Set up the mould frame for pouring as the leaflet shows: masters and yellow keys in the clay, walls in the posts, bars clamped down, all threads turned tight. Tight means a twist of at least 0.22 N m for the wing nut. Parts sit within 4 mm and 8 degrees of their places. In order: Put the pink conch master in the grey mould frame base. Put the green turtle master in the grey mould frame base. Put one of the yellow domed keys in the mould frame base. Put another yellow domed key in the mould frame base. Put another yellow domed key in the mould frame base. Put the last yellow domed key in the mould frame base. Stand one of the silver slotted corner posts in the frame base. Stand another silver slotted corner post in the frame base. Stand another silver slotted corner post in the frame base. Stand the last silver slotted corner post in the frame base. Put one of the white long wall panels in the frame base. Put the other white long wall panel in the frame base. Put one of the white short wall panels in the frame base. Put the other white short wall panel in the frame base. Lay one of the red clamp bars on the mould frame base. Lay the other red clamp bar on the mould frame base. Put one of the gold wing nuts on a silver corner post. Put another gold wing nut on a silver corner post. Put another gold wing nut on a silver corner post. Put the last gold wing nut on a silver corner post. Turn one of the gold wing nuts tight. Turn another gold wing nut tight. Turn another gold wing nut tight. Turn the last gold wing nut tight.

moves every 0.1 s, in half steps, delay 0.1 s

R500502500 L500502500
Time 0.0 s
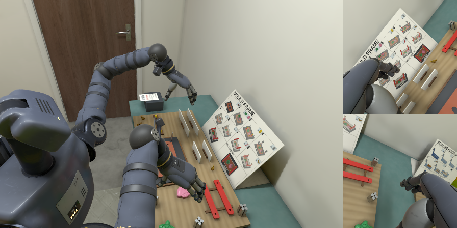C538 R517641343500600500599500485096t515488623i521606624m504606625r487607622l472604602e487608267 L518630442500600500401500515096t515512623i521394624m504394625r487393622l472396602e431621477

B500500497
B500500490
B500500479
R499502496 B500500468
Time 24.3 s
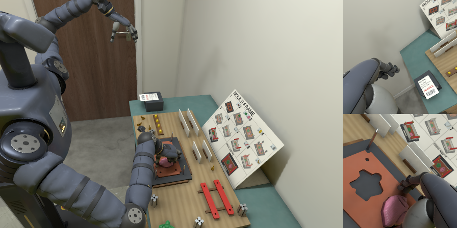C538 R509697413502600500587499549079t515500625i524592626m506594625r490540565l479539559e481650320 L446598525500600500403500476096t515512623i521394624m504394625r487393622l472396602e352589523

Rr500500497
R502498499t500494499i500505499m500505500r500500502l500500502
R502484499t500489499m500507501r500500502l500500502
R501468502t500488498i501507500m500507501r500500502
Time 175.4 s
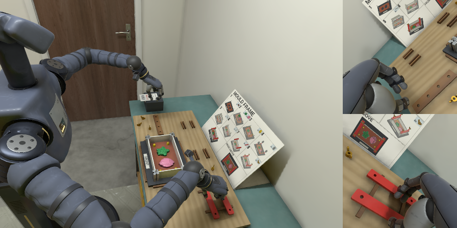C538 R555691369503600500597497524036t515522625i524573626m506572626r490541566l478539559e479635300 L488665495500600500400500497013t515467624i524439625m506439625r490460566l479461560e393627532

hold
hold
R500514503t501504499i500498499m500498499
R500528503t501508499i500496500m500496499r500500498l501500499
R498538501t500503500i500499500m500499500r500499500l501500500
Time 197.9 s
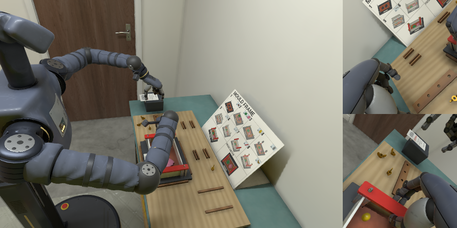C538 R500688448502600505476496597024t515526625i524565626m507565626r490543556l478540555e490637346 L488665495500600500400500498042t515492625i516415626m506457574r490460566l479461560e393627532

Rt500496500i500505500m499506499r500496504l501499503 Lt500489500i500511500
Rt500498500r500499505 Lt500491500i500512500
Ri500501500m499500500r500499503l500499502 Lt500491500i500513500
Rt500501500r500501505l500500502 Lt500491500i500506500
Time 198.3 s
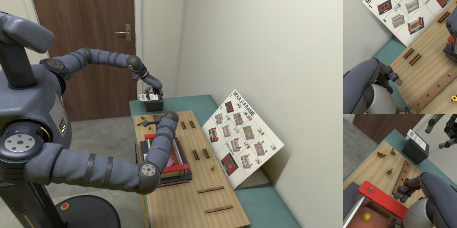C538 R500688448502600505476496597034t515522624i524571626m506571625r490541560l479539558e490637346 L488665495500600500400500498021t515479625i515429626m506457574r490460566l479461560e393627532

Lt500499499i500503499
Lt501490497i501512496m500500499r500500499l500500499
Rr500500502 Lt500497500i500502500m500499500r499500500l500499500
Lt501490498i501508498m500500499r500500499l500500499
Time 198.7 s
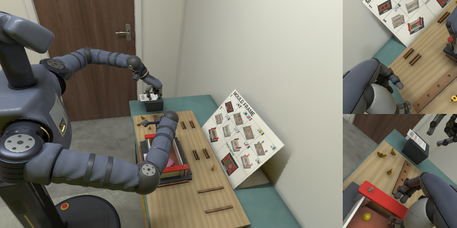C538 R500688448502600505476496597033t515523624i524571625m506571626r490541564l478539559e490637346 L488665495500600500400500498007t515471623i516440624m506457574r490460566l479461559e393627532

Lt502479493i503518493m500500497r500500497l500500498
Rr500499501 Lt499502501i499497501m500500501r500500501l500500501
R500494500 L497504500500504500500r500500501l500500501
R500480500 L492508496500512500500t499510503m500500502r500500502
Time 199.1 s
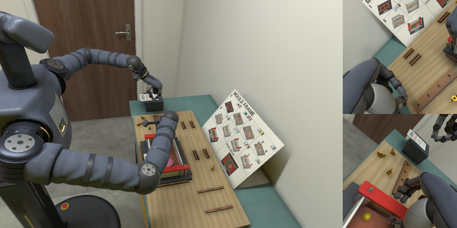C538 R500688448502600505476496597033t515523624i524571625m506571626r490540565l479539559e490637346 L488665495500600500400500498000t516463622i516444623m506457573r490460565l479461559e393627532

R499466498 L484512492500520497500
R500460497 L479514488499528496500
R501458492500502500500 L473518488499534496500
R502454486500506500500 L469522486499540496500
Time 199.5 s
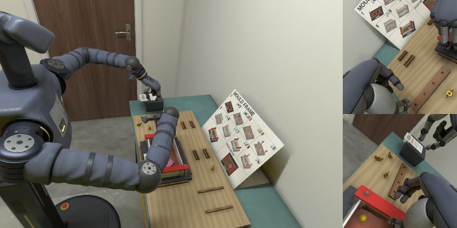C538 R500680448502600505477496597033t515523624i524571625m506571626r490540566l479539559e491633345 L485667493502600500401502515008t515470624i515437625m506456575r490460566l478461560e387625532

R505452471498512501500 L467526483498546494500
R512454453498518501500 L467526483498548494500
R516464432500526500500e503466428 L467528483496546495500
R520480414500532500500e496472408 L467532483496546495500
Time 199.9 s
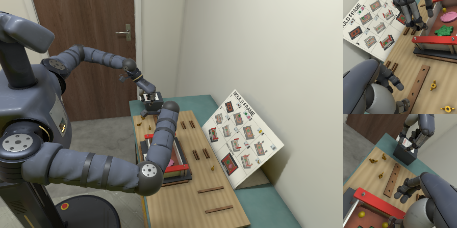C538 R502670440502600504487496599033t515523624i524571625m506571626r490540566l479539559e492627334 L478672489506600497412506547008t515470624i515437625m506456575r490460566l478461560e381623533

R523492405498538501500e487480400 L471544485496542495500
R524498399498540501500e479488403 L475558487498536497500
R524498399498540501500e473486405 L481564492497526500500
R524498399498540501500e467488407 L489560496497514500500
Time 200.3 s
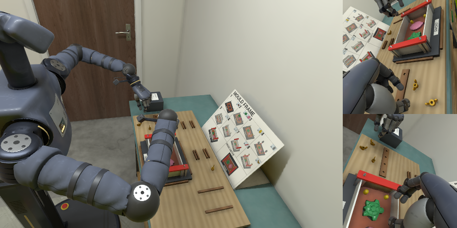C538 R507667419503600503516496599033t515523624i524571625m506571626r490540566l479539559e487624313 L472682486507600493429510570008t515470624i515437625m506456575r490460566l478461560e380625532

R527498399498540501500e464484417 L496548498499506498500
R526498398498540501500 L499536498
R526498398498540501500 L500522500
R524498399498540501500
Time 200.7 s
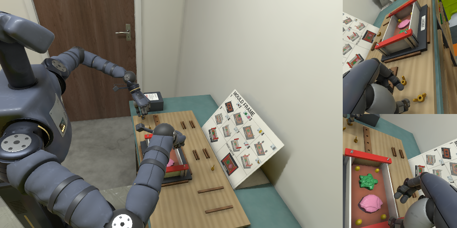C538 R512666397503600502545497589033t515523624i524571625m506571626r490540566l479539559e478622295 L471691486507599492432511573008t515470624i515437625m506456575r490460566l478461560e380628532

R524498399498540501500
R524498399500540503500
R526498398500540503500
R527498399498540501500
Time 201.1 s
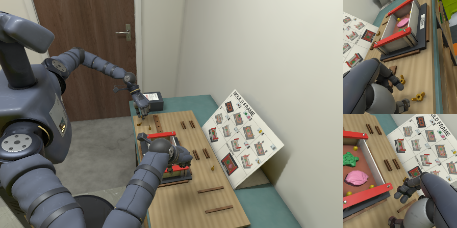C538 R517665375502600501570498572033t515523624i524571625m506571626r490540566l479539559e467620281 L471692486507599492432511573008t515470624i515437625m506456575r490460566l478461560e380628532

R525498403498538501500
R522498413498536501500
R518500428498530501500e468482474
R513500448498520501500e478484484
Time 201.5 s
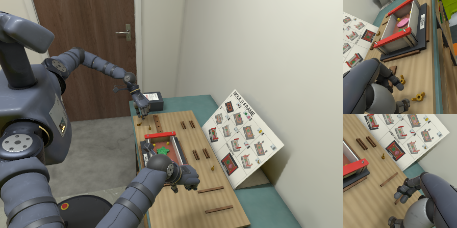C538 R522665355501600500587499549033t515523624i524571625m506571626r490540566l479539559e457618273 L471692486507599492432511573008t515470624i515437625m506456575r490460566l478461560e380628532

R509500468498512501500e484496489
R503502488
hold
hold
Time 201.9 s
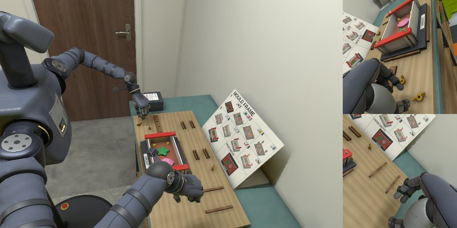C538 R524664349501600500591500542033t515523624i524571625m506571626r490540566l479539559e455617272 L471692486507599492432511573008t515470624i515437625m506456575r490460566l478461560e380628532

hold
L500514500
L499528498
L500538497
